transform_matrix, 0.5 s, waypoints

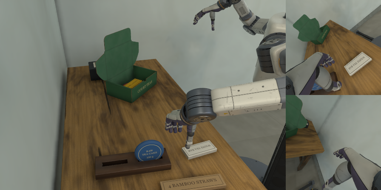R 492 -250 279, 17 0 -99, 99 -1 17, 96, tips 15 -12 123, 21 106 124, 4 106 125, -13 107 122, -28 104 102. L 249 536 102, 1 0 -100, -74 67 0, 64, tips 15 -7 124, 21 -87 125, 4 -87 125, -13 -87 122, -27 -88 110. Base. Camera 42 1093 607, 47 -72 -51, -84 -55 0
right matrix: 0.006 0.986 0.169 0.492 1.000 -0.006 0.003 -0.250 0.004 0.169 -0.986 0.279; gripper: 0.096; thumb: 0.015 -0.012 0.123; index: 0.021 0.106 0.124; middle: 0.004 0.106 0.125; ring: -0.013 0.107 0.122; little: -0.028 0.104 0.102
left matrix: -0.674 -0.739 0.006 0.249 -0.739 0.674 0.000 0.536 -0.004 -0.004 -1.000 0.102; gripper: 0.064; thumb: 0.015 -0.007 0.124; index: 0.021 -0.087 0.125; middle: 0.004 -0.087 0.125; ring: -0.013 -0.087 0.122; little: -0.027 -0.088 0.110
base: 0.000 0.000 0.000

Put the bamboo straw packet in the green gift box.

right matrix: 0.006 0.986 0.169 0.492 1.000 -0.006 0.002 -0.250 0.003 0.169 -0.986 0.279
left matrix: -0.745 -0.667 0.002 0.164 -0.667 0.745 -0.001 0.620 -0.001 -0.001 -1.000 0.076; index: 0.021 -0.086 0.125; middle: 0.004 -0.086 0.125; little: -0.027 -0.089 0.110
